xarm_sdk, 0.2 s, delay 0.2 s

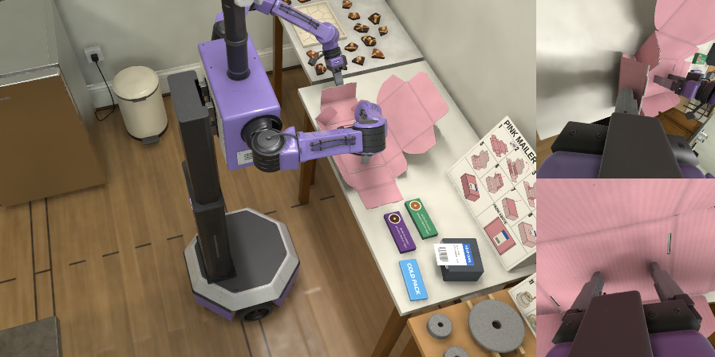R 485 -36 15, 0 0 -100, 1 -100 0, 86. L 495 221 102, 12 -57 -81, -8 -82 57, 0. Base. Camera -202 -1156 1626, 16 56 -82, 96 -29 -1
right.set_servo_cartesian([485.0, -36.2, 14.8, -180.0, -0.1, 0.4])
right.set_gripper_position(777)
left.set_servo_cartesian([495.3, 221.3, 102.2, 145.0, -8.1, 0.4])
left.set_gripper_position(0)
base.move(0.0, 0.0, 0.0)

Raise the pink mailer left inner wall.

right.set_servo_cartesian([483.6, -37.5, 2.7, -179.9, 0.3, 0.9])
right.set_gripper_position(778)
left.set_servo_cartesian([490.3, 135.4, 119.9, 148.9, -7.5, 0.5])
